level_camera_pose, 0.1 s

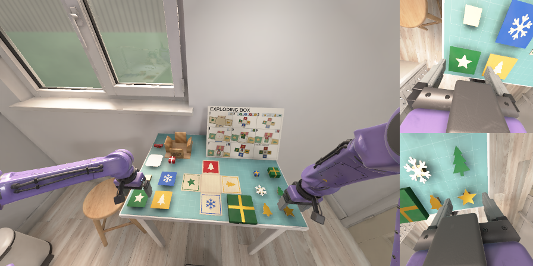R 373 579 228, 0 100 0, 100 0 -6, 72. L -267 567 281, 1 100 1, 100 -1 -6, 94. Base. Camera 626, 0 64 77, 100 0 0
R593645307500600500600500494072 L433642320501600501600499494094 B500500500

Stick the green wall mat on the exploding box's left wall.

R593645307500600500600500493072 L431645319500600500600500494094
